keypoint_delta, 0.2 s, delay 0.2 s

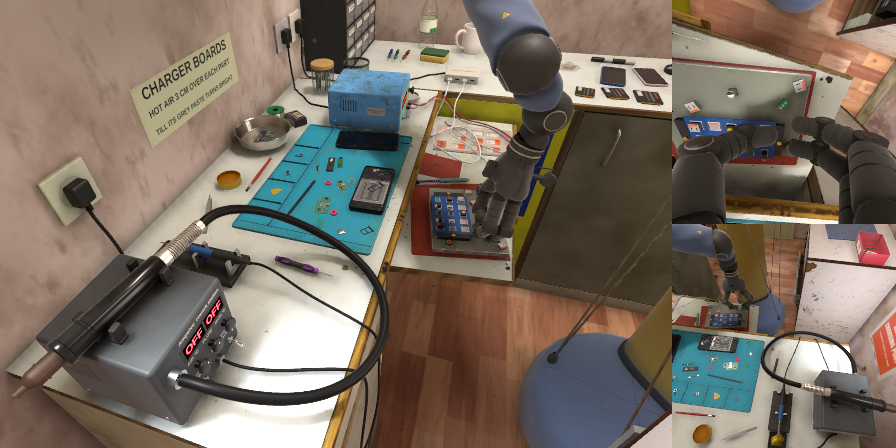R 282 570 619, -23 97 -2, -10 -4 -99, 14, tips 0 -19 159, 15 17 161, -15 17 160. Base. Camera 1382, -2 66 75, 100 4 0

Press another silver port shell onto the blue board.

R550518493482496467495493476i500501500m500500500 B500500500
